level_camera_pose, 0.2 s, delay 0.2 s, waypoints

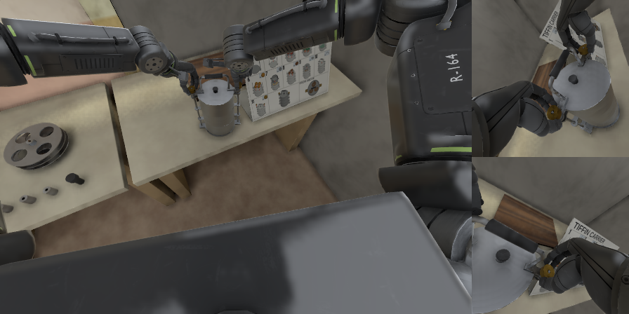R 7 411 488, 0 100 0, 14 0 99, 22, tips 12 22 105, 20 56 105, 5 56 105, -8 34 49, -18 34 43. L -150 412 466, 0 100 -1, -38 -1 -93, 22, tips 13 -22 104, 21 -57 106, 5 -56 105, -8 -34 48, -18 -34 43. Base. Camera 616, 0 89 46, 100 0 0
R502603372500600500514500599022t500500500i500500500m500500500r500500500l500500500 L463603366500600499462499407022t500500500i500500500m500500500r500500500l500500500 B500500500

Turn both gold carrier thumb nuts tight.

R502603372501600499429501570026t499498499i500503500m501501500 L463603367500600500552500414026t500502500i500498500m500498500r500501501l500501501 B499500501
